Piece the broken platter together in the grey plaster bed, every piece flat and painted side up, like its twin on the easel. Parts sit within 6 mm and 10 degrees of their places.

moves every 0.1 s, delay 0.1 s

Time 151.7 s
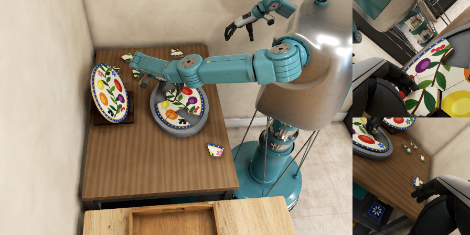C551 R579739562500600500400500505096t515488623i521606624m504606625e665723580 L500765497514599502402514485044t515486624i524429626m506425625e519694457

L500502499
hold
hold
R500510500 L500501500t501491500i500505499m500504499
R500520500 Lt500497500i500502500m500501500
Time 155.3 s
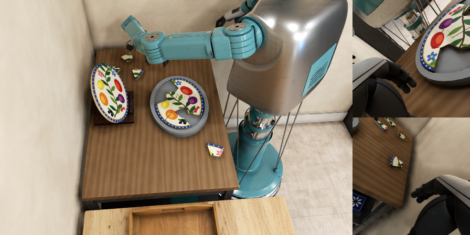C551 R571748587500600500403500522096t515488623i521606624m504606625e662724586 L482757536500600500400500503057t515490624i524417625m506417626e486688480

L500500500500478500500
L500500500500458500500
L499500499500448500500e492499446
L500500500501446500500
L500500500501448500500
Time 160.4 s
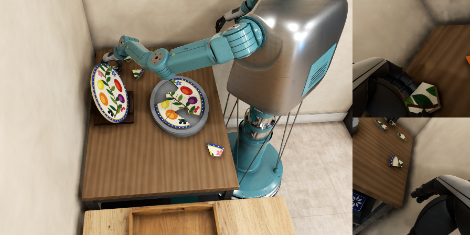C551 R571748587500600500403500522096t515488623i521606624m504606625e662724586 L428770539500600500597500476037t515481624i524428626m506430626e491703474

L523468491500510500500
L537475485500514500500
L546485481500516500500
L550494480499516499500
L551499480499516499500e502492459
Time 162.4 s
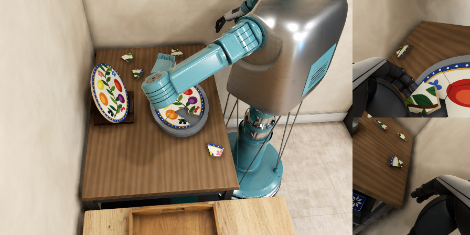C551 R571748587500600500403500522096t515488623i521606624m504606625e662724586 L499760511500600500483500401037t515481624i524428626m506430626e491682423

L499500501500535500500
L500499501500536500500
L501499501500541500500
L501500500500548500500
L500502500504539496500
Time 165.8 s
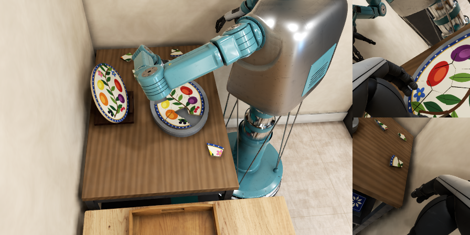C551 R571748587500600500403500522096t515488623i521606624m504606625e662724586 L499755511505600505412507452051t515487624i524421626m506421626e487686435

L501472501495500506500
L500485500
L500495500
hold
hold
hold
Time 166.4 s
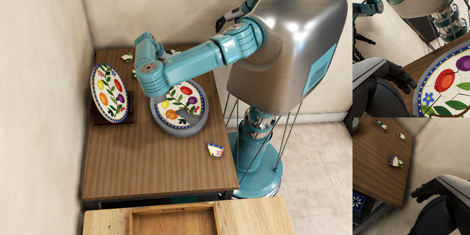C551 R571748587500600500403500522096t515488623i521606624m504606625e662724586 L499748511500600500412500452052t515487624i524420626m506420626e486683434

Re496510486
Re490519472
Re486522465
Re484520464
Re481518464
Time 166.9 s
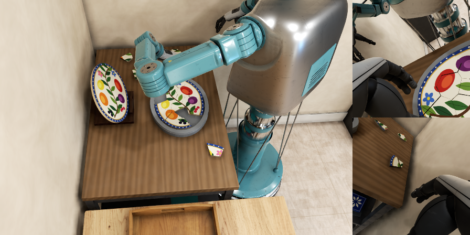C551 R571748587500600500403500522096t515488623i521606624m504606625e659731576 L499748511500600500412500452052t515487624i524420626m506420626e486683435

Re478516464
Re476513464
Re475510464
Re474507466
Re482504478
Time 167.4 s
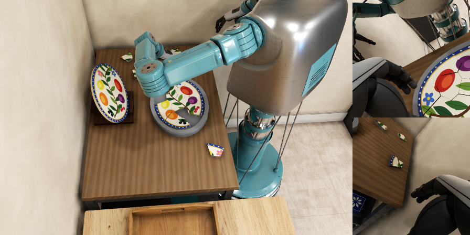C551 R571748587500600500403500522096t515488623i521606624m504606625e645739553 L499748511500600500412500452052t515487624i524420626m506420626e486683435

hold
hold
hold
B499500504
B498500510
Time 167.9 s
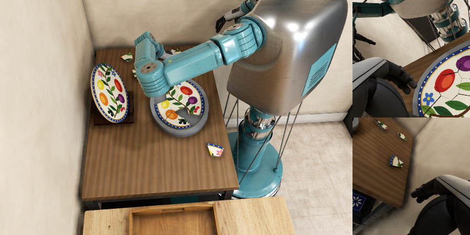C551 R571748587500600500403500522096t515488623i521606624m504606625e643739551 L499748511500600500412500452052t515487624i524420626m506420626e486683435

B497499518
B496499525
B494499532
B493498539
B492498545
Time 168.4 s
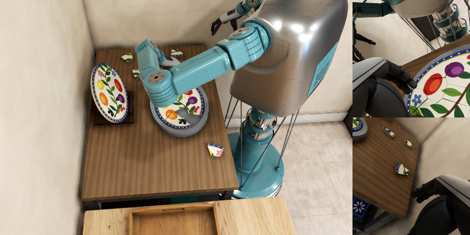C551 R563748581500600500401500511096t515488623i521606624m504606625e639739553 L500748497500600500418500443052t515487624i524420626m506420626e496683420

B491498551
B490498556
B489497561
B488497566
B488497570
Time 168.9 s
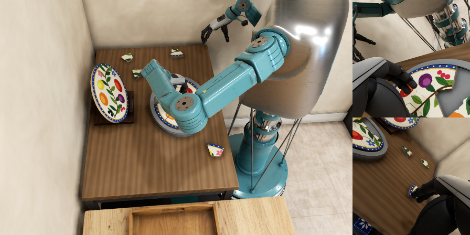C551 R550748566500600500401500489096t515488623i521606624m504606625e630739556 L507748470500600500433500426052t515487624i524420626m506420626e520683394

B487497573
B487496576
B486496578
B486496580
B486497581
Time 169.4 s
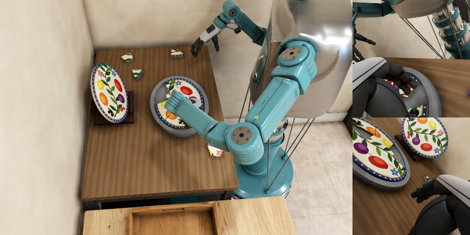C551 R538748542500600500408500460096t515488623i521606624m504606625e617739557 L526748438500600500458500409052t515487624i524420626m506420626e561683369

B486497581
B486496581
B486496580
B486496578
B487497575
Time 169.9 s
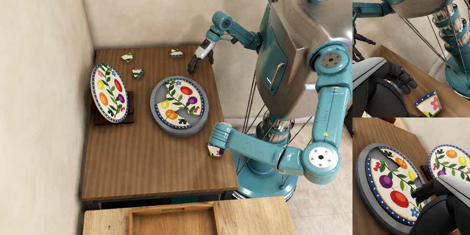C551 R534748517500600500423500436096t515488623i521606624m504606625e607739554 L551748414500600500485500401052t515487624i524420626m506420626e599683359

B487497572
B488497568
B489497564
B490497560
B490497555
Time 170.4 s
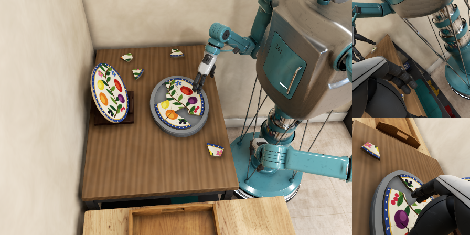C551 R537748492500600500445500416096t515488623i521606624m504606625e595739547 L583748398500600500515500401052t515487624i524420626m506420626e650683360

B491498549
B492499543
B494499537
B495499530
B496499523
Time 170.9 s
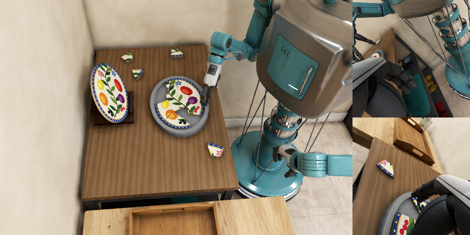C551 R541748478500600500459500409096t515488623i521606624m504606625e590739543 L602748394500600500530500405052t515487624i524420626m506420626e675683366

B497499516
B498500508
hold
hold
hold
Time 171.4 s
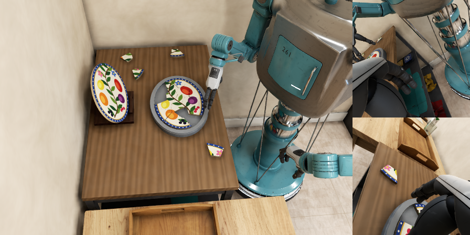C551 R543748476500600500462500407096t515488623i521606624m504606625e590739542 L606748393500600500533500406052t515487624i524420626m506420626e679683368

hold
hold
hold
Ri501500500
Ri502500500m501500500
Rm502500500
Ri502500500
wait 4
R484500515500508500500t500504501i500492501m500495500e488497518
R468500529500515500500t500510501i500486501m500489500e478494534
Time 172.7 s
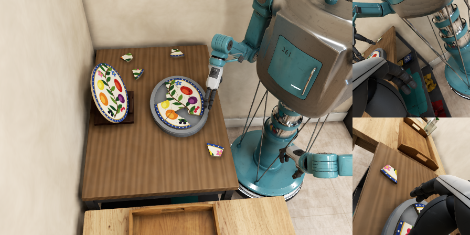C551 R542748477500600500461500408096t515488623i524605624m506606625e588739545 L606748393500600500533500406052t515487624i524420626m506420626e679683368

R461500536500518500500t500512501m500488500e482493530
R461500536500519500500t500506500i500496500m500495500
R462500535500519500500t500505500i500499500m500495500
R462500535500519500500t500504500i500497500m500498500
R461500536501519501500t500512501i499493500m500494500
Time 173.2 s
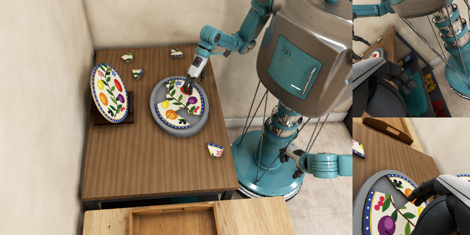C551 R521748495501600499432500426077t515500624i524592625m506594625e581737555 L606748393500600500533500406052t515487624i524420626m506420626e679683368

R461500536501519501500t500503500i500499500m500499500
R461500536500519500500t500498500i500503500
R462500535500519500500i500504500
R462500535501519501500
R461500535501519501500e484497496
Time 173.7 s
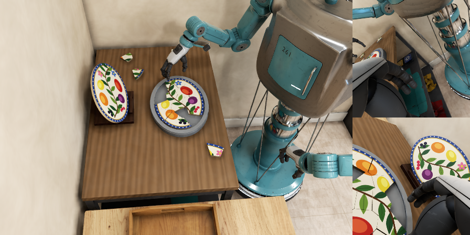C551 R500748514501600499411500455074t515503625i524591626m506592625e575735556 L606748393500600500533500406052t515487624i524420626m506420626e679683368

R461500535500518500500
R462500535500518500500
R462500536501519501500
R462500536501519501500
R461499535501519501500
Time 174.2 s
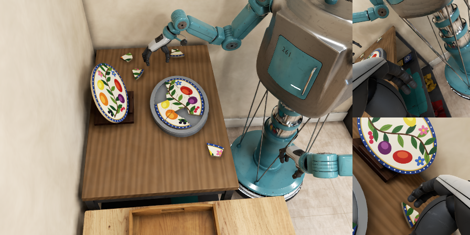C551 R479748534500600500401500488074t515503625i524591626m506592625e563731554 L606748393500600500533500406052t515487624i524420626m506420626e679683368

R461500535500519501500
R461502535500519500500
R462504535501518500500
R462507535501518501500
R463512534501519501500
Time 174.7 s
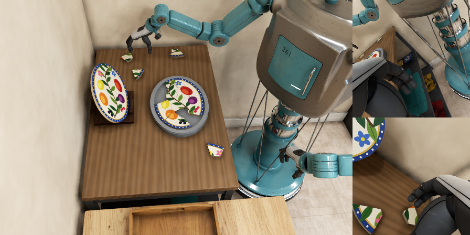C551 R458749552501600499403501523074t515502625i524591626m506592625e548723553 L606748393500600500533500406052t515487624i524420626m506420626e679683368

R465520531501519501500
R469528527501518501500
R479533518501516501500
R489533509501514501500
R496521503501508501500
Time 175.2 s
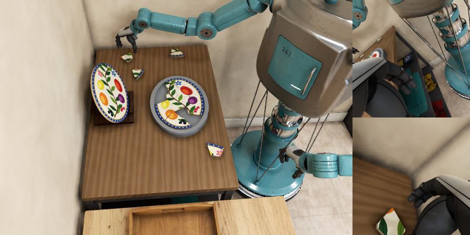C551 R443762566501600499415501553074t515502625i524591626m506592625e535711549 L606748393500600500533500406052t515487624i524420626m506420626e679683368

hold
hold
R500501499
hold
hold
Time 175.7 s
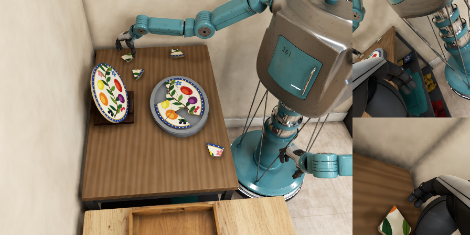C551 R442766567500600500418500557074t515502625i524591626m506592625e535711548 L606748393500600500533500406052t515487624i524420626m506420626e679683368

R500510500t500501500i500498500m501497500
R501519500t500504500i500496500m501495500
R501519500i500496500m500495500
R500514500t500504500i500496500m500495500
Rt500504500i500496500m500495500
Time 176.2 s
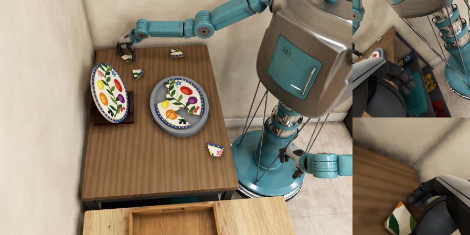C551 R442772566500600500418500557068t515505625i523588626m507588625e534710548 L606748393500600500533500406052t515487624i524420626m506420626e679683368

R500501500i500496500m500495500
Rt500504500i500496500m500495500
Ri500495500m500495500
Rt500504500i500495500m500495500
Rt500504500i500495500m500495500
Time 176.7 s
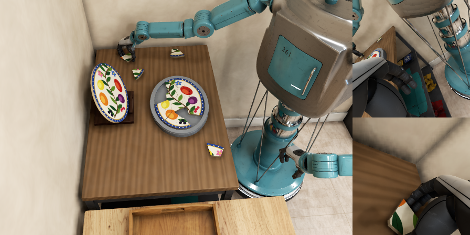C551 R442774566500600500418500557055t515511625i523581626m507579625e534709547 L606748393500600500533500406052t515487624i524420626m506420626e679683368

Rt500504500i500495500m500495500
Rt500504500i500495500m500495500
Rt500504500i500495500m500495500
Rt500499500i501500500m500495500
Ri500501500m500495500
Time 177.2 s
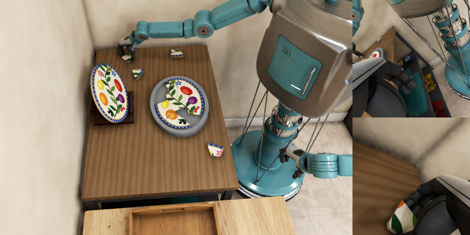C551 R442774566500600500418500557045t515514625i524575626m506572626e534709547 L606748393500600500533500406052t515487624i524420626m506420626e679683368

Rt500504499i500498499m500499499
Rt500510499i499495499m500499499
Rt500514498i499494499m500497498
R500498500
R500489500i500494500m500495499
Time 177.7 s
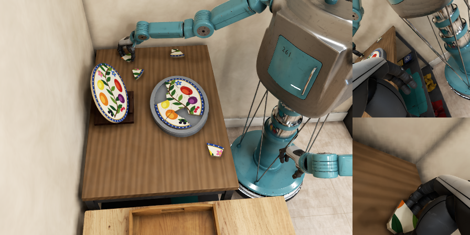C551 R442773566500600500418500557043t515516624i523575625m507571625e534710547 L606748393500600500533500406052t515487624i524420626m506420626e679683368

R501478498500501500500t501511499i500493499
R509471487
R518470474501501501500
R526479465502502501500
R530490460
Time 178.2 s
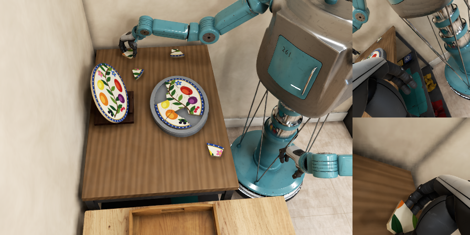C551 R449760557498600502419498559043t515515624i524574625m507571625e543720545 L606748393500600500533500406052t515487624i524420626m506420626e679683368

R531497457501502501500
R531500457501502501500
R531501456501502500500
R530500457502502500500
R530500457502502501500e519511491
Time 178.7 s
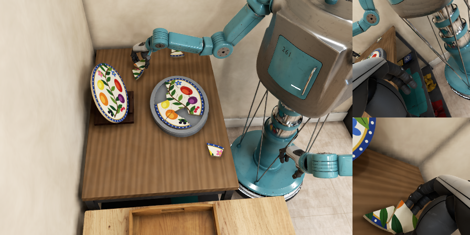C551 R466759534497600504421495561043t515515624i524574625m507571625e557730534 L606748393500600500533500406052t515487624i524420626m506420626e679683368

R530500457t502512498e515508502
R531501457501501501500e511506503
R531501457501502501500e509504498
R531501457e506502495
R531500457501502500500e507502488
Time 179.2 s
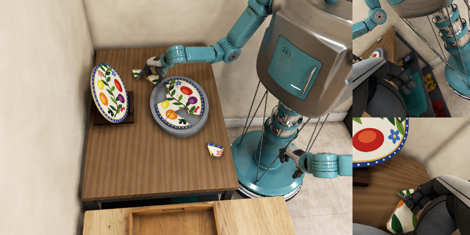C551 R483760511494600506423491563043t515515624i524574625m507571625e563733533 L606748393500600500533500406052t515487624i524420626m506420626e679683368

R530500458501502501500e510503480
R530500457501501501500e512502475
R530500457501501501500e513501473
R531500457501502501500e513499472
R531500457501502500500e511497472
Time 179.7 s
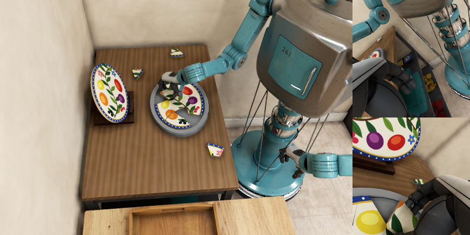C551 R500760489492599509426488566043t515515624i524574625m507571625e570734521 L606748393500600500533500406052t515487624i524420626m506420626e679683368

R529501458501501500500e503495478
R525505464501501501500e496495486
R519509473501501501500e494495491
R511507486e496497495
Re498499499
